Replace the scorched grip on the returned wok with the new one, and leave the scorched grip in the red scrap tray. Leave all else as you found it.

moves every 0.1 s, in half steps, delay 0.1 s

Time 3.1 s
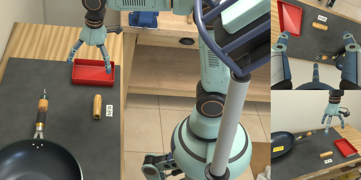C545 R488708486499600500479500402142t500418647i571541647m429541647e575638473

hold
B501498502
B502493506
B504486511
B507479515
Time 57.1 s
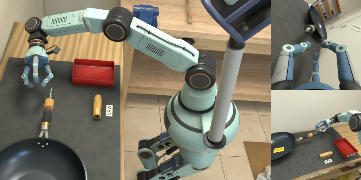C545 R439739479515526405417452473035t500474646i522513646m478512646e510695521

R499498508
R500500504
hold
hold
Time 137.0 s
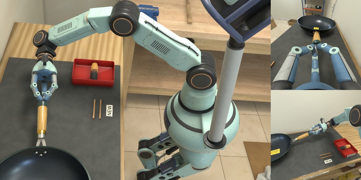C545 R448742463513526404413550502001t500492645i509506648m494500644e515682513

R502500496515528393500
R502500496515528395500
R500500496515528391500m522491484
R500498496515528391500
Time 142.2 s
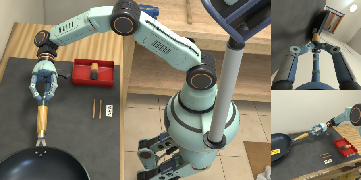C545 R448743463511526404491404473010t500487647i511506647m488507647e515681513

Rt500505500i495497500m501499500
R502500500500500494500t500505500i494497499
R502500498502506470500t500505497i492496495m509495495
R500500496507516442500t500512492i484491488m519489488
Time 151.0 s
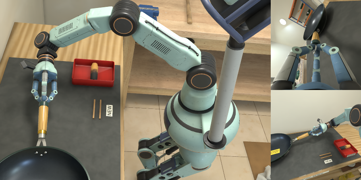C545 R448743462511525404500597525001t500491646i507504645m494507646e515682513

R502500498515528393500
R502500498515528393500
R504498498513528393500
R502498498513528393500
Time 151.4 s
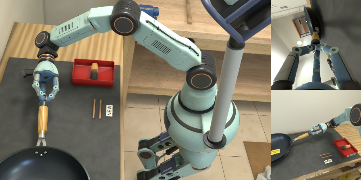C545 R449743462511525404574563525001t500491646i507504645m494507646e515681513

R502498498513528393500
R500496498513528393500
R500496498513526397500i478487482
R500498500509520418500t500512492i488493490m514488488
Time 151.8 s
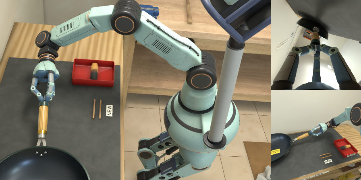C545 R449742462510526404599488508000t500491646i504503644m495507645e516680513

R500498504507514444500t500496498i504502499m497498497
R498498506505508468500t500485501i516509503m485505501
R498498506t500483501i517510503m483506502
R500500504t500484502m485506503
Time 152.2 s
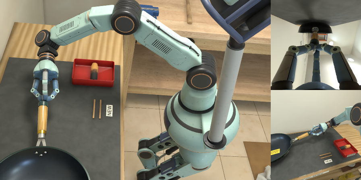C545 R449742463511526404589454497013t500483646i511506644m489509645e516680513

Rt500494500
Rt500499500m497501500
Rt500502500
R500500500498498504500
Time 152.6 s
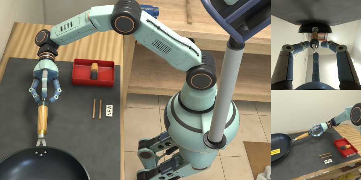C545 R449742463511526404589454498036t500473646i522512646m477513647e516680513

R498500500496492526500
R498500500494486554500m501500500
R498500500491480582500
R498500500488474599500
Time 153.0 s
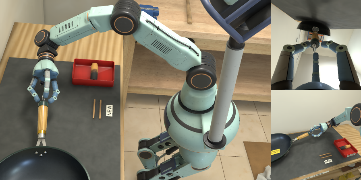C545 R448742463511526404598480506035t500474647i522512646m478513646e515681513

R498502500487472605500
R498502500487472607500
R498500500489470609500
R500500500489470609500
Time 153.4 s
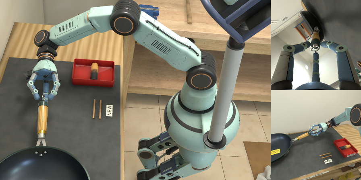C545 R448742463511526404579556524035t500474647i522512646m478513646e515681513

R500500500487470609500
R500500500487470607500
R500500500487472607500
R500500500487472607500
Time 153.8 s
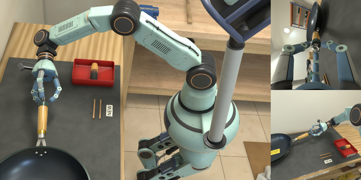C545 R448742463512527404508596528035t500474647i522512646m478513646e515681513

R500500500487470607500
R500500500487470609500
R500500500487470607500
R500500500487470607500
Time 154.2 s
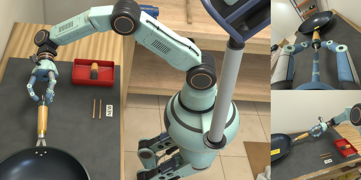C545 R448742463511527404431572512035t500474647i522512646m478513646e515681513

R500500500487470609500
R500500500487472607500
R500500500487470607500
R500500500487470609500
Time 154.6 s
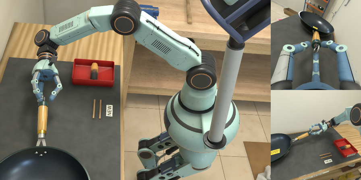C545 R448742463511527404401499489035t500474647i522512646m478513646e516680513

R498500498487470607500
R498500498487470607500
R498502498487472607500
R498502498487472607500t500505500i496498500m504498500
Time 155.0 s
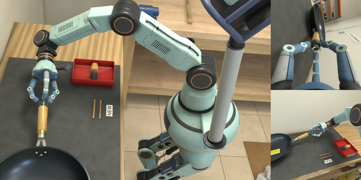C545 R448742463511526404437427473035t500474647i522512646m478513646e515681513

R498502498487470607500
R500502498487470605500t500505500m504497500
R500502498491478586500t500505500i496498500m504497500
R498500498493484564500t500505500i496498500m504497500
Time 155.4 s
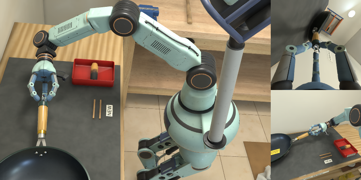C545 R448742462511526404512404476026t500480647i518511646m482511646e515682513

R498500498495492534500t500505500m504498500
Rt500505500i496498500m504498500
Rt500505500i496498500m504498500
Rt500505500i496498500m504498500
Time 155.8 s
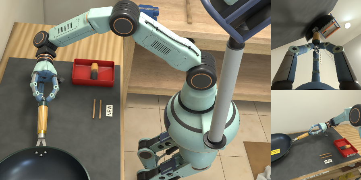C545 R447743462511526404533408479015t500486647i514508646m486508647e515682512

Rt500505500i496498500m504497500
Rt500501500i496498500m505497500
R502500500500500498500t500499500i496497500m501500500
R502500500504506476500i495497500
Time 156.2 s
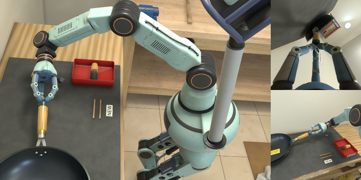C545 R447743462511526404533408479008t500489647i511507647m489505647e515682512

R500502500506514448500i495497500
R500502498509520420500t500505498i496498498m506497497
R500504498510526401500t500513493i486492490m516491491
R502504498513528395500t500521488i477487482m524486483
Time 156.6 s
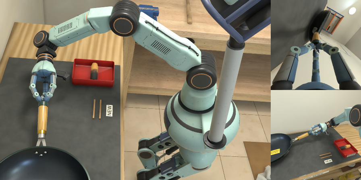C545 R448743462511525404488404473007t500487647i510505648m490505647e515682513

R502502498513528391500t500522486i473485478m526486480
R502502498513528393500t500519488m522489483
R502502498513530391500
R504502498513528393500
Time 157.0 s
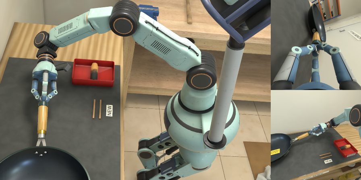C545 R448743462511525404418448477001t500492645i510507647m495501644e515682513

R504500498513528391500
R502500498513528391500
R502500498513528391500
R502500496513528391500
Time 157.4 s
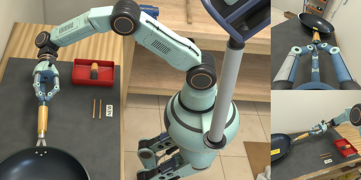C545 R449743462510525404404526496001t500492645i510507647m495501644e515681513

R502498496513528393500
R502498496513526393500
R500498496513526391500
R500498496513528393500
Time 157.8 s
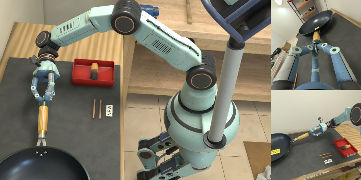C545 R449742462510525404454587518001t500492645i509507647m495500644e516680513

R500498496513528393500
R498498496511528391500
R498498496511528391500
R498500496513528389500
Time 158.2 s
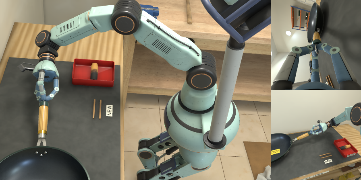C545 R449742462510526404535589527001t500492645i509507647m495500644e516680512

R496500498513528391500
R496500498511528393500
R496500498511530393500
R496502498513530391500
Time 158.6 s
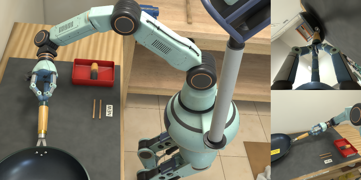C545 R448742462511526404593532519001t500492645i509507647m494501644e516680512

R498502500513528393500i474484479
R498502502509522412500t500511493i481488485m515494489
R498500502505516440500t500496499i497497495m499503499
R498498504503510468500t500484501i510505499m486511502
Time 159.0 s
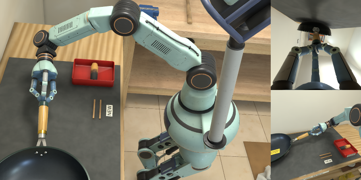C545 R448742462511526404593463501001t500492645i509507647m495501644e515681512

R498498506t500484502i513506500m483512503
Rt500487502i514507502m484512504
R500500502500500500500i508504501
Ri502502500m497502501
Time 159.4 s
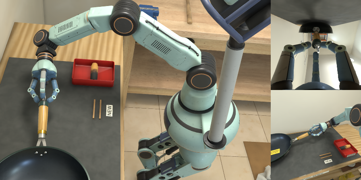C545 R447742463511526404589454498032t500476646i521512647m479512646e515681513

hold
R500500500500500504500
R502500500498494524500
R502500500494486550500
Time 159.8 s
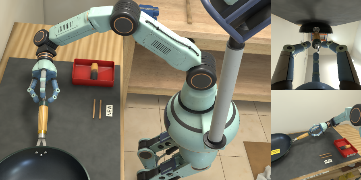C545 R447742463510526404590457498035t500475647i522513646m478513647e515681513

R502502500492478578500
R502502500490474597500
R504500500487472607500
R504500500487472607500
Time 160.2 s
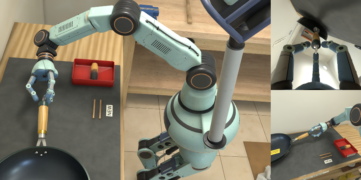C545 R448742463511526404597518516035t500475647i522513646m478513647e515681513

R502500500487472607500
R502502500487470607500
R502502500487470607500
R502500500487472607500
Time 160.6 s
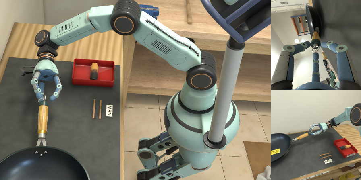C545 R448742463511526404550582528035t500475647i522513646m478513647e516680513

R500500500487472607500
R500500500489472607500
R500500500489472607500
R500500500487470607500
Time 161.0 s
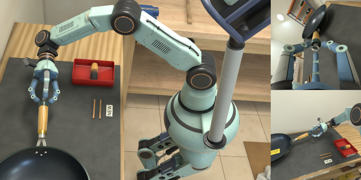C545 R448742463510526404470593522035t500475647i522513646m478513647e516680513

R500500500487470607500
R500500500487472607500
R500500500487472609500
R500500500487470607500
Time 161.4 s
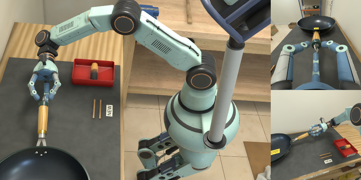C545 R448742463510526404409542501035t500475647i522513646m478513647e516680513

R500500500489470607500
R502502498489470609500
R502502498487472607500
R502502498487472607500t500505500i496497500m505497500
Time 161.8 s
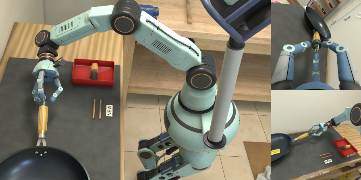C545 R449742463511526404409464480035t500475647i522513646m478513647e516680513

R502500498489470609500
R502500498489472605500t500505500m505497500
R502502498491476588500t500505500i496497500m505497500
R502502498493482562500t500505500i496498500m505497500
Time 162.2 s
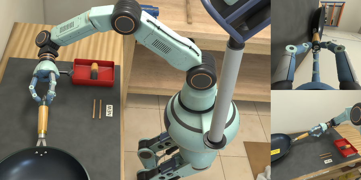C545 R449743462511526404467410472025t500480647i518511647m482510647e516680513

R500500498495490536500t500505500i496498500m505497500
Rt500505500i496498500m505497499
R500500500500500502500t500505500i496497500m505497499
Rt500505500i496497500m505497499
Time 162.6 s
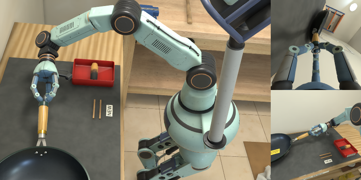C545 R449743462511526404489404473014t500486647i514508647m487507647e516680512

Rt500505500i496497500m502499500
R500500500500500496500t500505500i495498500m499500500
R500500498504506476500t500499500i495498500m499500500
R500500498506514448500t500501499i498500499m502498499
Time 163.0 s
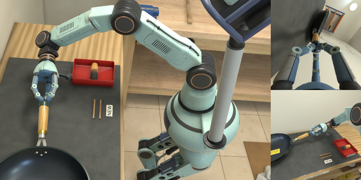C545 R449743462511526404486405473007t500490647i510505647m489507647e516680513

R500498498508520422500t500508496i490495494m512493494
R500498498510526403500t500517491i481490486m521488487
R500498498513528393500t500520487i474487479m527484479
R500498498513528393500i475489481
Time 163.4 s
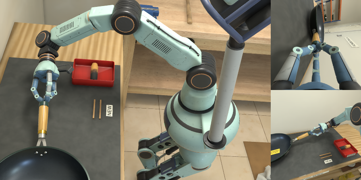C545 R449742462511526404430433474002t500495645i509502646m490507647e516680512

R498498498513528391500t500516490
R498498498511528391500
R496498498511530391500m526484480
R496500498511530391500
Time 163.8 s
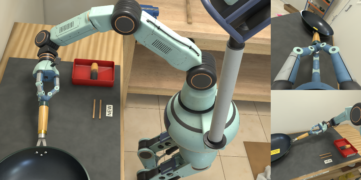C545 R449742462511526404401509491000t500497644i508502645m490507647e516680512

R498500500511528393500
R498502500511528391500
R496502500513530391500t500513492i478490485m524485482
R496502498513530391500t500510494i481492488m520487486
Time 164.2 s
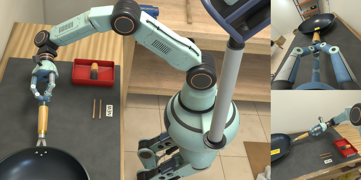C545 R448742462511526404438577514000t500497644i508502645m491507647e516680512

R498502498511530391500t500509495i482493489m518487487
R498504500511530391500t500510494i481493488m519486486
R498504500511530393500t500512492i478492485m521485483
R500502498513528395500t500514490i475491483m524483481
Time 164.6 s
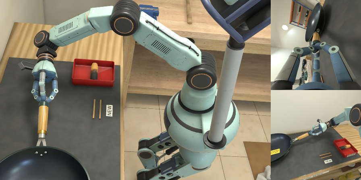C545 R448742462511526404517595527001t500496644i510500645m492509647e515681512

R500500500498492528500t500515490i474491482m524482480
hold
hold
hold
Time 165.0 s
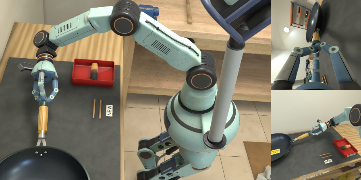C545 R448742462511526404514595528000t500497643i509500645m491507647e515681512

hold
R500500500501504490500t500510494i480493487m520487485
R500500500502506480500t500508495i482494489m518488487
R500500500502508472500
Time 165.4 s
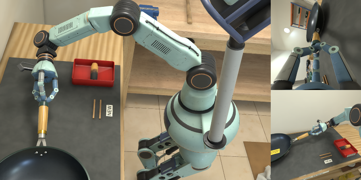C545 R448742462511526404519594528000t500497643i510500645m491507647e515681512

R498502500505510466500t500510494i479494487m520486485
R498502500505510464500t500512492i476493484m522485482
R500502500503510466500t500514491i474492482m524483480
R500502500502508474500
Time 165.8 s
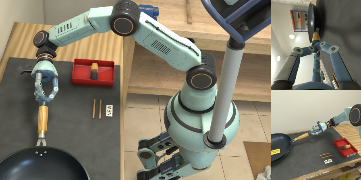C545 R448742462512526404543586529000t500497643i510498645m492509646e515681512

R500500500503506484500
R500500500503504488500
R500500500501504488500
R498502500501506488500
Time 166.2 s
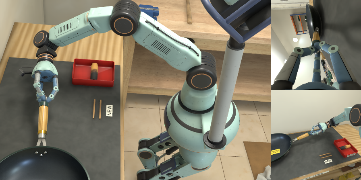C545 R448742462512526404554579528000t500499642i511496644m494510646e515681512

R498502500501506488500
R500500500501504488500i475496484
R500500500501504488500
R500500500501504488500
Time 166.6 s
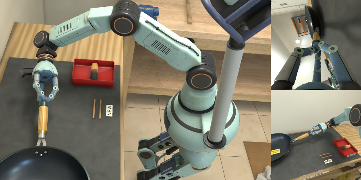C545 R448742462511526404562574527000t500500642i510494643m494511646e515681512

R500500500501504488500
R498502500503504488500
R498502500503504488500
R500500500501504488500
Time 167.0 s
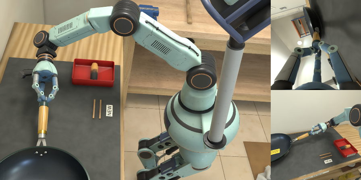C545 R448743462512526404569567527000t500500642i510494643m495512646e515681512

R500500500501506488500
R500500500500500502500
hold
hold
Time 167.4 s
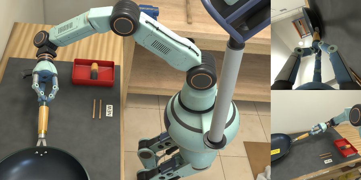C545 R448742462512526404571566527001t500500642i510493643m495512646e515681512

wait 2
R498500502
R498500506
R499500510
R499500514t500510493
